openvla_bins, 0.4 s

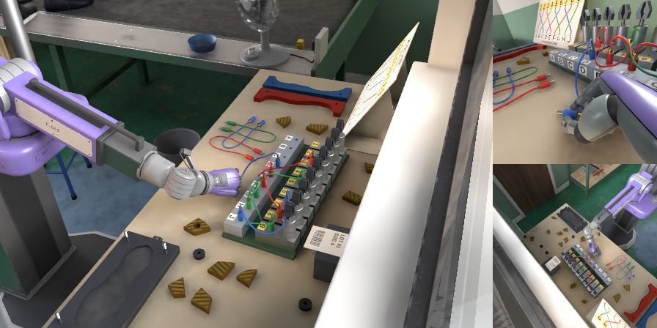R -53 43 1507, 3 12 99, 99 -13 -1, 1, tips 19 34 121, 16 63 122, 6 36 86, -9 31 78, -18 32 69. Base. Camera 962, -4 -79 -61

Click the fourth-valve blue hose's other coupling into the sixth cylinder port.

128 129 130 128 128 128 0 129 137 125 130 119 126 128 126 124 128 127 125 130 127 123 128 128 128
